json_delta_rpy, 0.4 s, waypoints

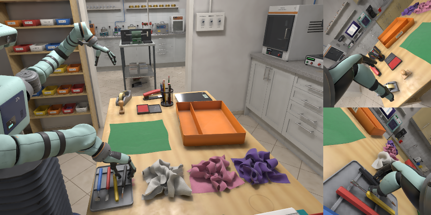R 556 -282 931, 5 0 -100, 100 -1 5, 20, tips 13 23 104, 18 56 105, 4 56 105. L 463 316 1196, 0 0 -100, -100 0 0, 81, tips 13 10 103, 18 -89 104, 3 -90 105. Base. Camera 625 -868 1448, 11 90 -41, 99 -13 -3

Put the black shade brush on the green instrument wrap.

{"right": {"position": {"x": -0.3, "y": -2.0, "z": 0.0}, "rotation": {"roll": 0.0, "pitch": 0.1, "yaw": -2.7}, "thumb": {"thumb_x": 0.0, "thumb_y": -0.2, "thumb_z": 0.0}, "index": {"index_x": 0.0, "index_y": 0.1, "index_z": 0.0}, "middle": {"middle_x": 0.0, "middle_y": 0.1, "middle_z": 0.0}}, "left": {"position": {"x": -0.1, "y": 0.0, "z": 0.0}, "rotation": {"roll": -0.2, "pitch": 0.0, "yaw": 0.0}}, "base": {"forward": 0.2, "left": 0.4, "turn_left": 0.0}}
